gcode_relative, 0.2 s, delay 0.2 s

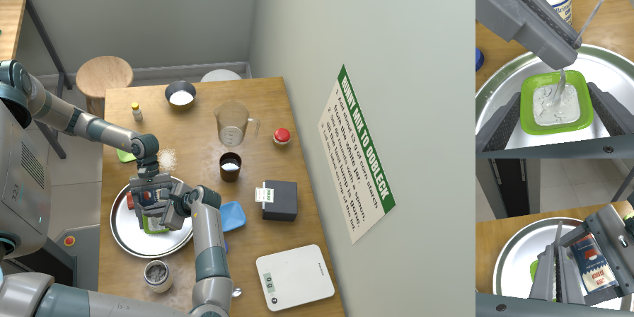R 349 21 128, -63 29 -72, 41 91 0, 5. L 363 22 30, 1 -73 -69, -100 -1 0, 95. Base. Camera 470 -450 1237, 14 48 -87, 98 -19 6

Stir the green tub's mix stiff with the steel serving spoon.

T1 G91 G1 X20.0 Y-0.1 Z-0.3 A0.0 B0.0 C0.0 S0.0
T2 G91 G1 X0.1 Y0.4 Z-0.1 A0.0 B0.0 C0.0 S91.8
